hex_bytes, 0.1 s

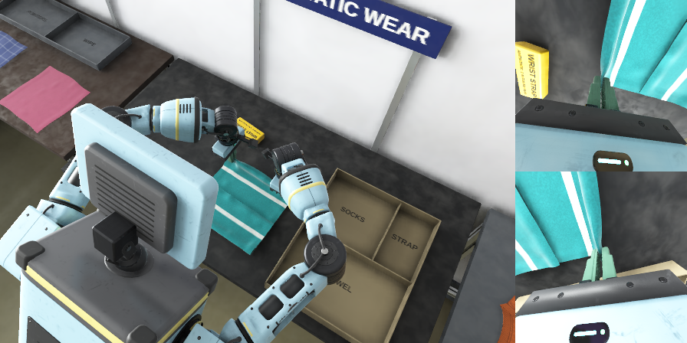R 94 1129 621, 4 100 5, 56 -6 82, 6. L -83 1127 748, 4 100 6, -56 7 -83, 4. Base. Camera 1184, 0 85 52, 100 0 0

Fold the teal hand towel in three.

7FB74173F74B7FC803EFC7FB8C37378AE80E7FEFFF800800800
